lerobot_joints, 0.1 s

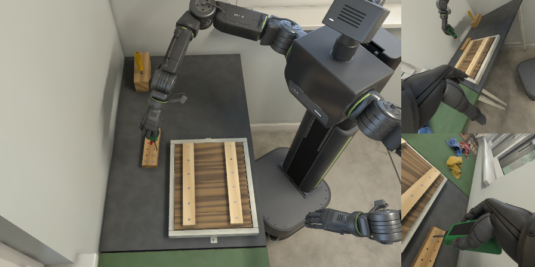R joints 109 48 -121 91 91 -37 -2, 614 -229 1009, 13 -17 -98, 74 68 -2, 37, tips 18 2 104, 20 51 108, 2 52 108, -12 51 103, -27 44 93. L joints 116 108 -113 128 109 -68 -42, 332 342 1018, 0 0 -100, -50 87 0, 81, tips 13 10 103, 18 -89 104, 3 -90 105, -11 -90 102, -24 -88 86. Torso joints 746. Base. Camera 808 406 1993, -29 -46 -84, -85 53 0
{"right_j1.pos": 108.7, "right_j2.pos": 48.4, "right_j3.pos": -120.9, "right_j4.pos": 91.3, "right_j5.pos": 90.7, "right_j6.pos": -36.6, "right_j7.pos": -2.0, "right_grip.pos": 46, "right_thumb_x.pos": 17.7, "right_thumb_y.pos": 1.8, "right_thumb_z.pos": 104.3, "right_index_x.pos": 20.4, "right_index_y.pos": 50.9, "right_index_z.pos": 107.5, "right_middle_x.pos": 1.8, "right_middle_y.pos": 51.7, "right_middle_z.pos": 108.2, "right_ring_x.pos": -12.0, "right_ring_y.pos": 51.2, "right_ring_z.pos": 103.0, "right_little_x.pos": -27.4, "right_little_y.pos": 44.2, "right_little_z.pos": 92.6, "left_j1.pos": 115.5, "left_j2.pos": 108.4, "left_j3.pos": -112.5, "left_j4.pos": 128.2, "left_j5.pos": 109.3, "left_j6.pos": -67.5, "left_j7.pos": -42.5, "left_grip.pos": 100, "left_thumb_x.pos": 12.7, "left_thumb_y.pos": 10.4, "left_thumb_z.pos": 103.3, "left_index_x.pos": 17.7, "left_index_y.pos": -89.1, "left_index_z.pos": 104.2, "left_middle_x.pos": 3.3, "left_middle_y.pos": -89.5, "left_middle_z.pos": 105.2, "left_ring_x.pos": -10.5, "left_ring_y.pos": -90.1, "left_ring_z.pos": 102.1, "left_little_x.pos": -23.7, "left_little_y.pos": -87.9, "left_little_z.pos": 85.7, "t1.pos": 746.2, "forward.pos": 0.0, "left.pos": 0.0, "turn_left.pos": 0.0}

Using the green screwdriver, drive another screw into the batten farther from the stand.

{"right_j1.pos": 104.6, "right_j2.pos": 48.0, "right_j3.pos": -120.1, "right_j4.pos": 86.8, "right_j5.pos": 93.0, "right_j6.pos": -34.0, "right_j7.pos": -8.5, "right_grip.pos": 27, "right_thumb_x.pos": 18.5, "right_thumb_y.pos": 16.2, "right_thumb_z.pos": 102.8, "right_index_x.pos": 18.1, "right_index_y.pos": 39.9, "right_index_z.pos": 103.9, "right_middle_x.pos": 2.8, "right_middle_y.pos": 45.9, "right_middle_z.pos": 106.2, "right_ring_x.pos": -11.1, "right_ring_y.pos": 45.1, "right_ring_z.pos": 100.8, "right_little_x.pos": -22.4, "right_little_y.pos": 43.8, "right_little_z.pos": 92.4, "left_j1.pos": 115.5, "left_j2.pos": 108.5, "left_j3.pos": -112.6, "left_j4.pos": 128.3, "left_j5.pos": 109.3, "left_j6.pos": -67.5, "left_j7.pos": -42.6, "left_grip.pos": 100, "left_thumb_x.pos": 12.7, "left_thumb_y.pos": 10.4, "left_thumb_z.pos": 103.3, "left_index_x.pos": 17.7, "left_index_y.pos": -89.1, "left_index_z.pos": 104.2, "left_middle_x.pos": 3.3, "left_middle_y.pos": -89.5, "left_middle_z.pos": 105.2, "left_ring_x.pos": -10.5, "left_ring_y.pos": -90.1, "left_ring_z.pos": 102.1, "left_little_x.pos": -23.7, "left_little_y.pos": -87.9, "left_little_z.pos": 85.7, "t1.pos": 746.3, "forward.pos": 0.0, "left.pos": 0.3, "turn_left.pos": 0.0}
